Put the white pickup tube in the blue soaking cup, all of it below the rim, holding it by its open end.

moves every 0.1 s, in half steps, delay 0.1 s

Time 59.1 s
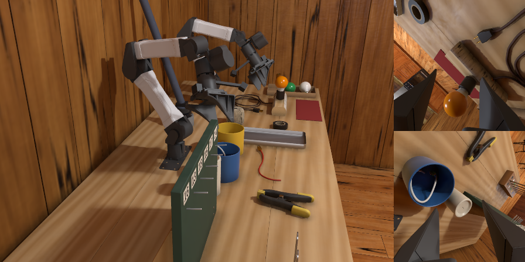C523 R523610518511580441555446436075 L577626673554576465498543590075

hold
hold
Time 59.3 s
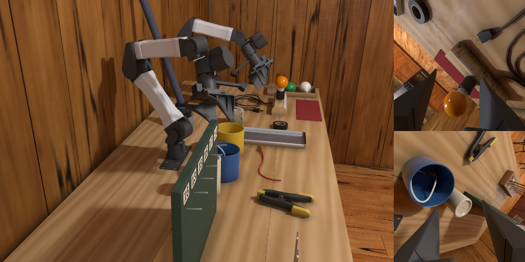C523 R523610518511580441555446436075 L577626673554576465498543590075

done
